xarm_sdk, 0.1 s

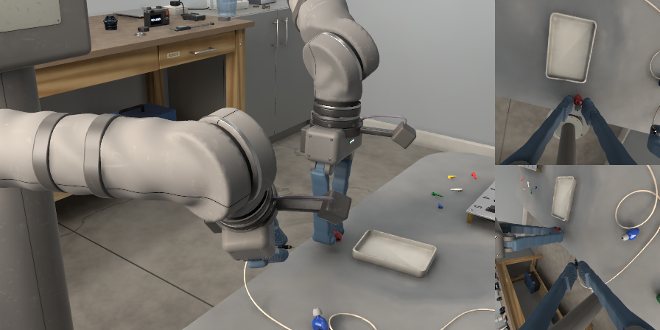R 644 -23 885, -20 66 -73, 47 -59 -66, 3. L 651 110 851, 2 -5 -100, 10 -99 5, 16. Camera 973 -525 1251, -55 74 -39, 80 59 0
right.set_servo_cartesian([643.7, -23.0, 884.9, -137.7, -11.0, 28.7])
right.set_gripper_position(21)
left.set_servo_cartesian([651.4, 110.5, 850.7, 177.1, -1.0, 5.6])
left.set_gripper_position(112)

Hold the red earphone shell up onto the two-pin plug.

right.set_servo_cartesian([644.6, -21.3, 886.9, -136.4, -10.8, 26.5])
right.set_gripper_position(0)
left.set_servo_cartesian([660.3, 102.4, 864.0, 172.3, -5.1, -7.8])
left.set_gripper_position(0)
